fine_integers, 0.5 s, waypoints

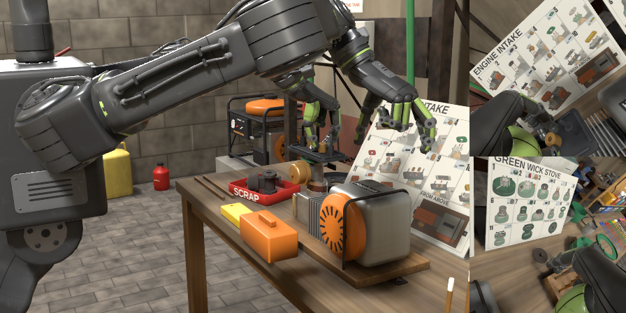R 563 -245 262, 0 0 -100, 60 -80 0, 96, tips 15 -9 124, 23 102 125, 6 103 125, -10 41 66, -21 39 60. L 570 -5 209, 1 1 -100, -100 -4 -1, 11, tips 15 -34 124, 24 -61 125, 6 -60 125, -10 -43 55, -22 -42 50. Base. Camera 6 -954 474, 35 90 -26, 93 -37 -4
56250,-24547,26181,-29793,-9873,-35,9600,1494,-892,12360,2340,10250,12527,614,10257,12518,-988,4058,6580,-2139,3921,5950,57006,-506,20880,-22524,21701,24,1124,1466,-3426,12364,2429,-6064,12519,573,-6038,12536,-1002,-4329,5539,-2188,-4168,5038,0,0,0

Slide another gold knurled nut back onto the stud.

56235,-24575,26185,-29806,-9875,-34,9600,1498,-904,12357,2343,10315,12509,607,10305,12495,-999,4070,6519,-2086,3917,5898,57141,2152,20776,-22525,21708,22,3193,1462,-2383,12463,2421,-7086,12514,572,-7109,12525,-992,-4074,6215,-2162,-3956,5667,-6,-5,-2
